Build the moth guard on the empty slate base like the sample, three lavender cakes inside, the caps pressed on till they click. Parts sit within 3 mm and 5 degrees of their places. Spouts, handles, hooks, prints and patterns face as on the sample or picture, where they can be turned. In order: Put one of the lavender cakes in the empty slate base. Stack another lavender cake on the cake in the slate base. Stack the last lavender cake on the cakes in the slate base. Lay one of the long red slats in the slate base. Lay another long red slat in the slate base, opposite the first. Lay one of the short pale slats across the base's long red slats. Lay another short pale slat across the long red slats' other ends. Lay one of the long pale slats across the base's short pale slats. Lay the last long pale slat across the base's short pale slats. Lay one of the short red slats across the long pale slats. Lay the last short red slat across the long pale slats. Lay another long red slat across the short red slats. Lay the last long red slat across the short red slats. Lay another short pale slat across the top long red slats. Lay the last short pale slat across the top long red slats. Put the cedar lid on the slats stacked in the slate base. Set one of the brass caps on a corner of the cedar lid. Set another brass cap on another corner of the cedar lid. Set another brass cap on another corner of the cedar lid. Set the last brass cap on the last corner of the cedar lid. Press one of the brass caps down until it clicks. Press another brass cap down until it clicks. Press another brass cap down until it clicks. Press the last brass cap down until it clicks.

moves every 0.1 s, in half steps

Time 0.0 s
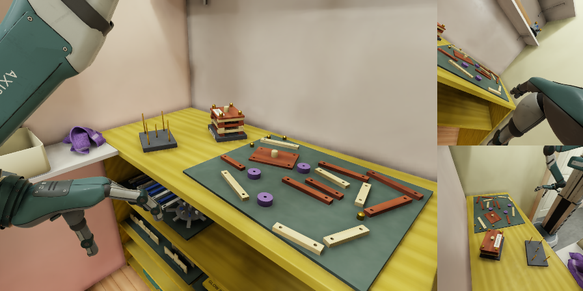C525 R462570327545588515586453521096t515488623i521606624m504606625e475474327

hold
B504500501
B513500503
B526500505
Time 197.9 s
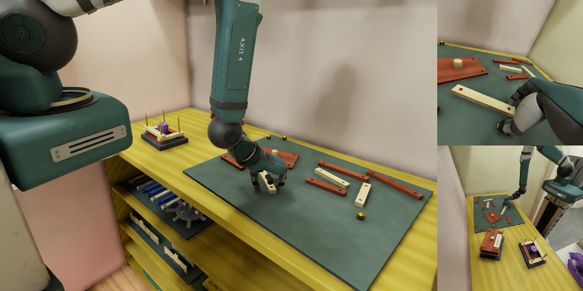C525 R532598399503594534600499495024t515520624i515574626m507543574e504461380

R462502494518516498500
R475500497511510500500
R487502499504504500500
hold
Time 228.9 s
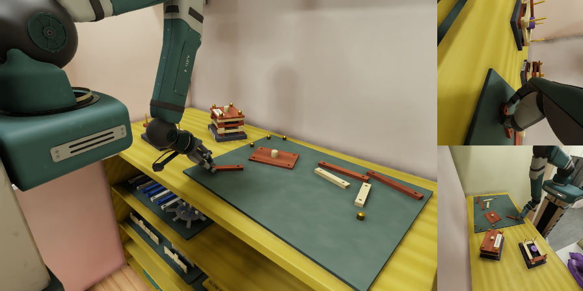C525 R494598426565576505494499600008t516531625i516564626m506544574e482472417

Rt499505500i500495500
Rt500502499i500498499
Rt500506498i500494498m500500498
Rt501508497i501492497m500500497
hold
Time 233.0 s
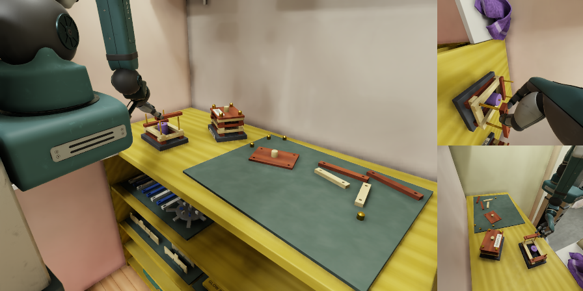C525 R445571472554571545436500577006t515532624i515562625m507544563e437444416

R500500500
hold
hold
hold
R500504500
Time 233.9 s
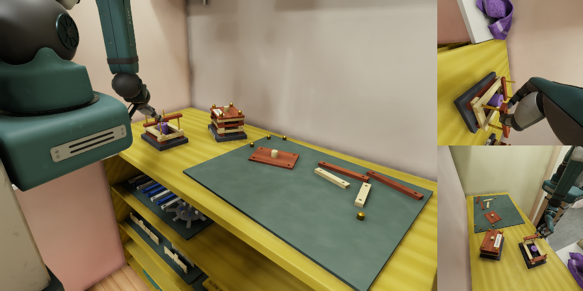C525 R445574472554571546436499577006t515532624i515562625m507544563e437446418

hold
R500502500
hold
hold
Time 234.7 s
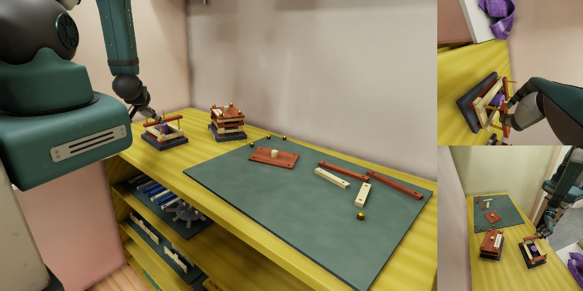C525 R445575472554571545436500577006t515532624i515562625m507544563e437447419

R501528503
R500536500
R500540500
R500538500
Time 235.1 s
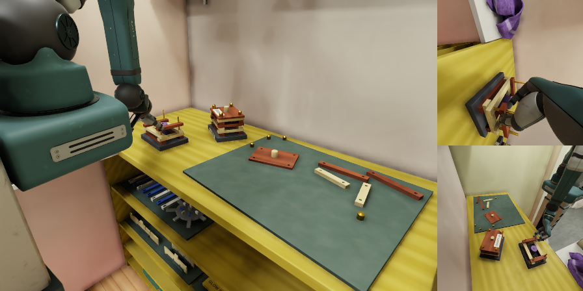C525 R445583472554572544436501577006t516532624i515562625m507544563e437453423

R500528500
R500518500
hold
hold
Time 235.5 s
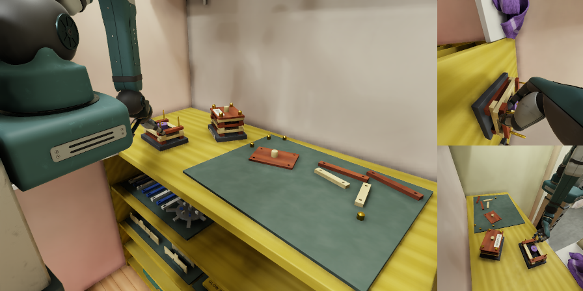C525 R445586472554572544436501577006t516532624i515562625m507544563e437457426

R500500500
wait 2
Rt500506498i501494498m500501500
Rt500502500i500498500m500501500
Rt500499500i500501500m500499500
Rt500497500i500503500m500499500
Rt500495500i500505500
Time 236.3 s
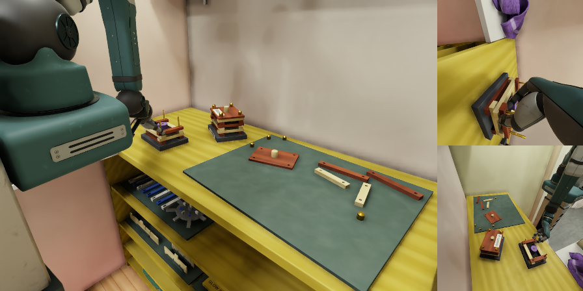C525 R445586472554572544436501577009t515530624i515564625m507544563e437457426

Rt500491500i500509500m500500504
Rt500493500i500506500m500500507
Rt500496500m499500508
Rm499500506
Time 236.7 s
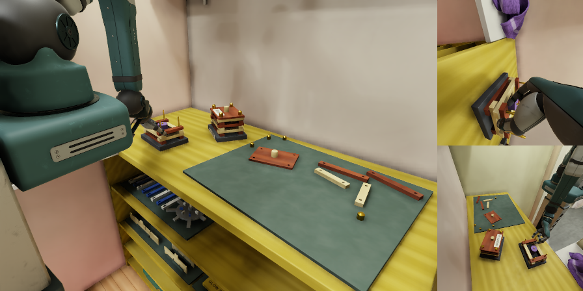C525 R445587472554572544436501577020t515523624i515571625m506544570e437457426

Rm500500505
Rm500500502
R496500494m500500502
R490498492500498500500
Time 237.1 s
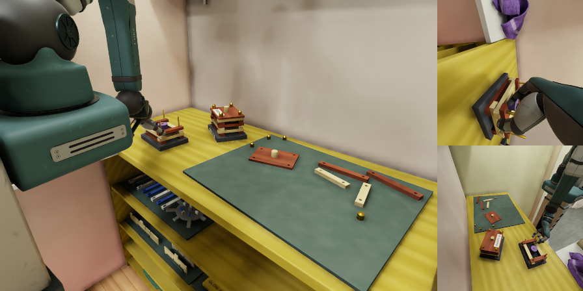C525 R445587472554572544436501577020t515523625i515571625m506543573e437457426

R490484492
R491466494500498500500m500500501
R495444496
R500428496
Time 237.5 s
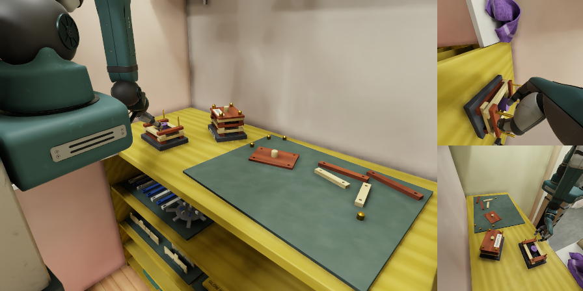C525 R443578471553572545435501576020t515523625i515571625m506543574e436451422

R511426487499504502500
R529438481499510504500t500498500i500502500
R559468476498518506500
R586494471497528507500
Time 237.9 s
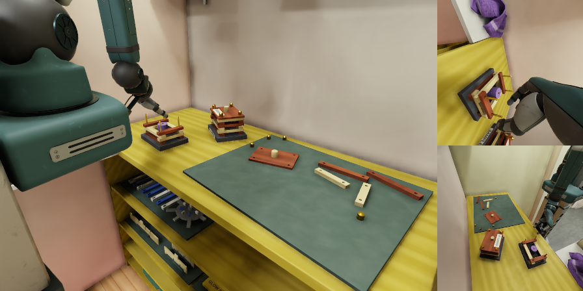C525 R452568466555574539443500582022t515521625i515573625m506543574e439439412

R600510468497532507500
R603514467499534508500t500499500
R603514467499534508500
R603514467499534508500
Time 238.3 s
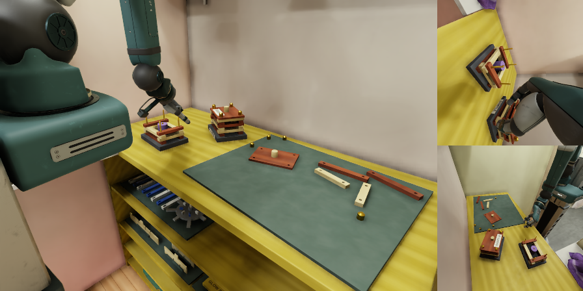C525 R470570460558578526462498592023t515521625i515573625m506543574e451440410

R605516468499534508500
R605516468499534508500
R605516468499532508500
R604516465499532508500
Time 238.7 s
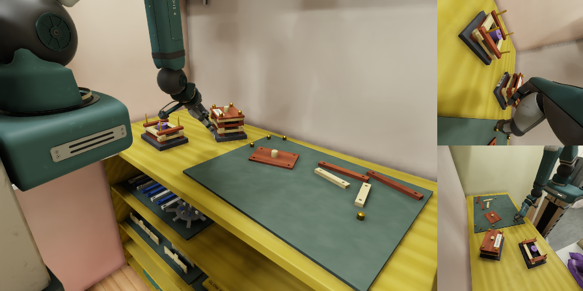C525 R494574453556582509488497599023t515520625i515573625m506543574e463442408

R604516465499532508500
R604516465502532507500
R604516465502530507500
R604514465502530507500
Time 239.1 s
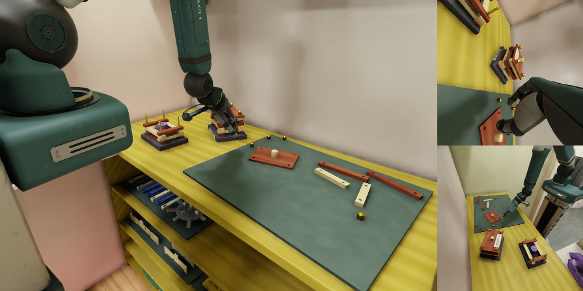C525 R516578446552586497512496599023t515520625i515573625m506543574e474446404

R604514465502530507500
R604514465502528507500
R604516465503528508500
R602516465503526508500
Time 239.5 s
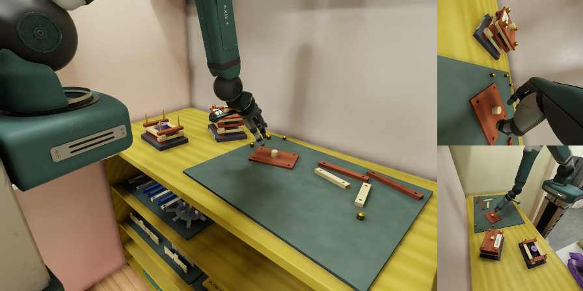C525 R535581441545588489530496595023t515520625i515573625m506543574e485450399

R600516464503526508500
R600514464504524506500
R603514463504524506500
R604516464504524506500
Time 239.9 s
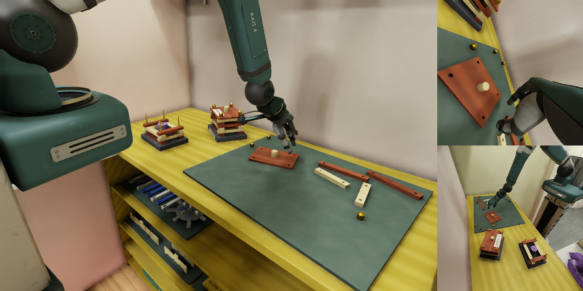C525 R556585434538591484548496588023t515520625i515573625m506543574e494457393

R602516465504522506500
R600516464504522506500
R599514466504522506500
R595514466504520506500
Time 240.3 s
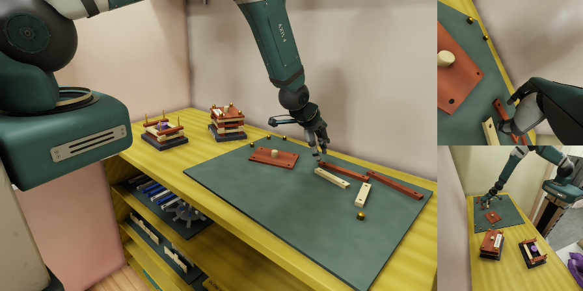C525 R580589426529594481563497577023t515520625i515573625m506543574e503466389

R582512472503516503500
R567510477503512503500
R545506483502508501500
R528504489502506501500
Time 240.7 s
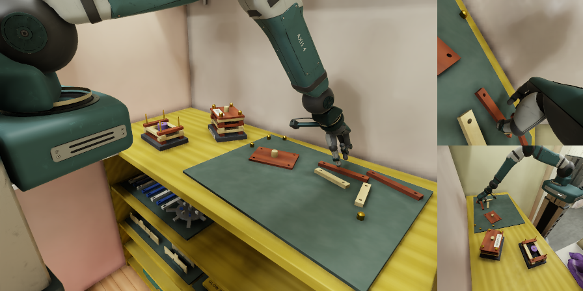C525 R593591422525595480570497572023t515520625i515573625m506543574e508475385

hold
R503500499
hold
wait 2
R501508498
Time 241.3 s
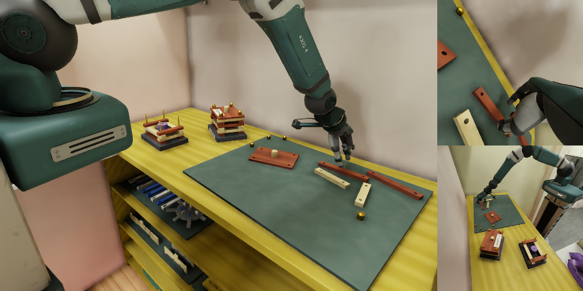C525 R594591422524595480570497571023t515520625i515573625m506543574e508476385

R501518498
R500528500
R500528500t500506500i500495500
R500522500
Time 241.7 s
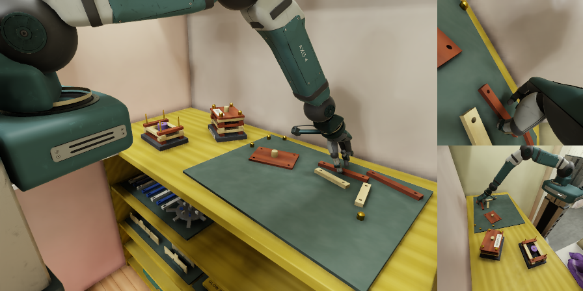C525 R594597421524595480570497571020t515523625i515571626m506543574e509480385

R500516500i500495500
Rt500505500i500495500
Rt500504500i500495500
Rt500504500i500495500
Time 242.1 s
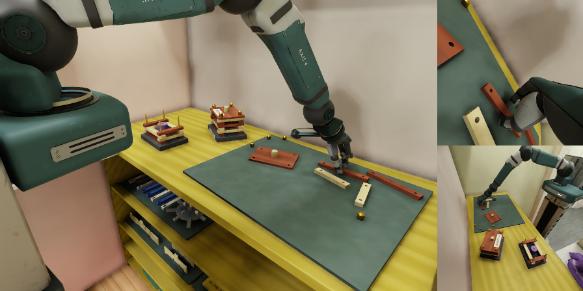C525 R594598421524595480570497571011t515529625i516565626m506543574e510482385

Rt500504500i500494500
Rt500504500i500494500
Rt500505500i500494500
Rt500504499i500496499
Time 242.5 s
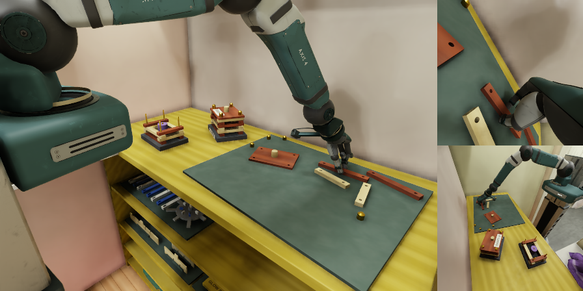C525 R594598421524595480570497571007t515531625i515562626m506543574e510482385

Rt500508497i501493497m500500497
Rt501509497i502492497
Rt501511497i502490497m500500497
Rm500500497
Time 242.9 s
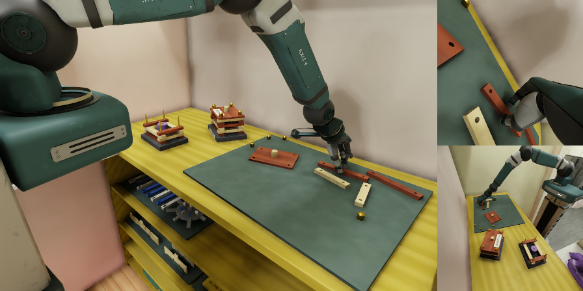C525 R594598421524595480570497571006t515532624i516561626m506544571e510482385

Rm500500497
R500498500m500500497
R500486500
R500470500m500500497
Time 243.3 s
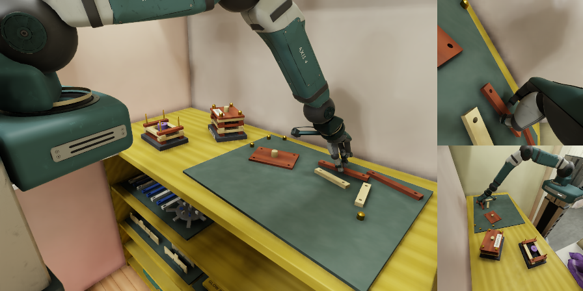C525 R594597421524595480570497571006t515532624i516561626m506544568e509481385

R498452499
R498442499
R500450500m500500497
R500468500
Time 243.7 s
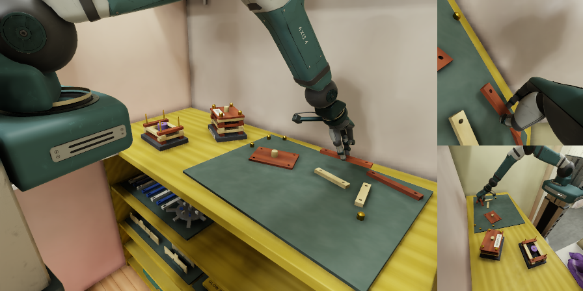C525 R593586421525595480570497571006t515532624i516561626m506544565e507472384

R500486500
Rm500501498
hold
hold
R490500492
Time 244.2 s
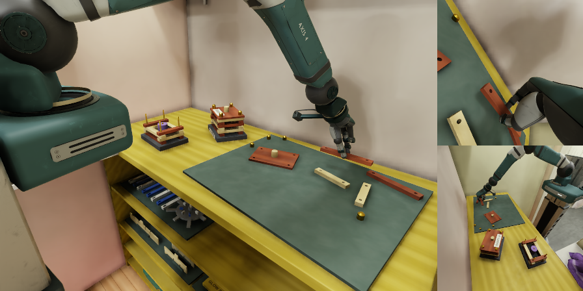C525 R593585421524595480570497571006t515532624i516561626m506545562e507471384

R477502482
R459504469500502500500
R445504459500504500500
R436506454
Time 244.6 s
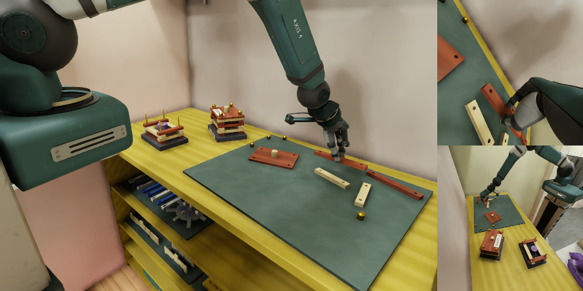C525 R585585415524595480571497570006t515532624i516561626m506545562e505465382

R435508453500504500500
R435508451499504502500
R441510453499504502500
R454522465
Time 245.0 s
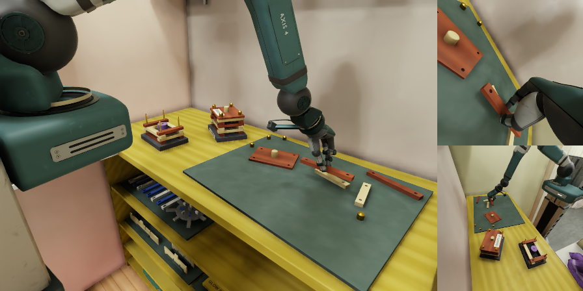C525 R572587405524595479573497568006t515532624i516561626m506545562e503459379

R470536478500502500500
R487542489
R497540497
R500532500
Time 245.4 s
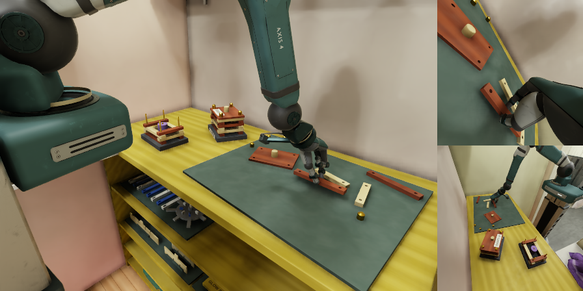C525 R568595402524595479574497567006t515532624i516561626m506545562e505463379

R500522500
R500512500
hold
hold
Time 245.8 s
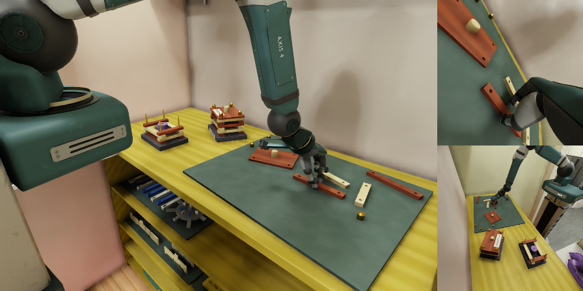C525 R568598402524595479574497567006t515532624i516561626m506545562e506466380

Rt501505499i500495499
Rt501500500i500499500
Rt500498500i500502500
Rt500496500i500504500
Rt500490499i500511499m500500502
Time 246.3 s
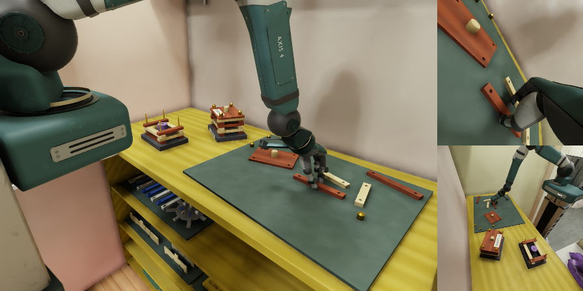C525 R568598402524595479574497567010t515529625i516563626m506545562e506466380

Rt500489499i500512499m500499507
Rt500493500i500508500m500500507
Rm500500506
Ri499500500m500500506
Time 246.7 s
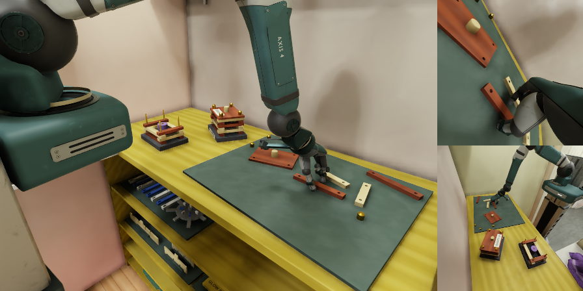C525 R568598402524595479574497567024t515520624i516574625m506544569e507466380

hold
hold
hold
R500492500
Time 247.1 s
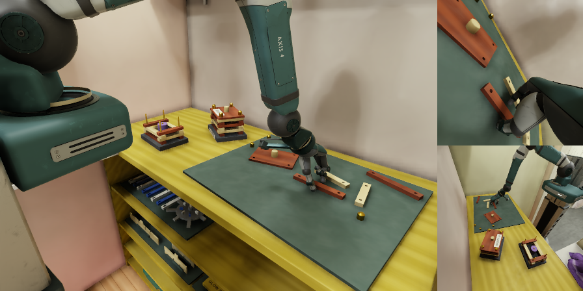C525 R568598402524595479574497567024t515520624i515574625m507544574e507466380

R500480500
R503470497503504503500
R509464488509514506500
R515472482512522509500
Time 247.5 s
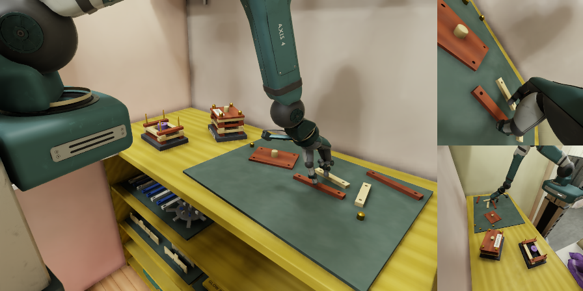C525 R569592401520596481578496562024t515520624i515574625m507544574e505461378

R520486478515526510500
R520496476515528510500
R520498476515528510500
R520500476515528510500
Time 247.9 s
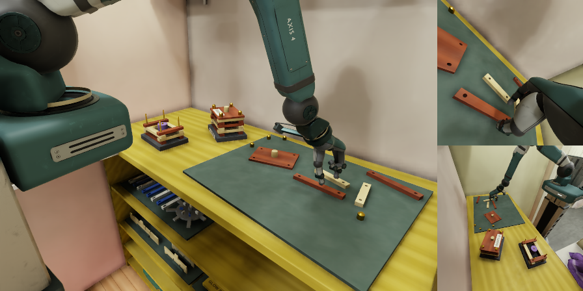C525 R573591396509599489589497545024t515520624i515574625m507544574e506461374

R520500478516528508500
R518500481512524507500
R510500485509516506500
R506500491504508501500
